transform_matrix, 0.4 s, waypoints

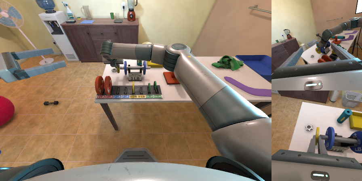R 754 142 125, 59 0 -81, 0 -100 0, 10. L 510 357 349, 72 -67 -16, -69 -72 -6, 128. Base. Camera 132 2 567, 64 -1 -77, -1 -100 0
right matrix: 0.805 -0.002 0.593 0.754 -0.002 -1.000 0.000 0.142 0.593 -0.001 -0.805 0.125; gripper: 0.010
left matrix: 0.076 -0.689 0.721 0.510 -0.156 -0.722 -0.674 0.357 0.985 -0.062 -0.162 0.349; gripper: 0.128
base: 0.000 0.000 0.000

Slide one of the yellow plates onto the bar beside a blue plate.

right matrix: 0.803 -0.003 0.596 0.754 -0.002 -1.000 -0.002 0.135 0.596 0.001 -0.803 0.123; gripper: 0.000
left matrix: 0.075 -0.689 0.721 0.510 -0.157 -0.722 -0.674 0.358 0.985 -0.063 -0.162 0.349
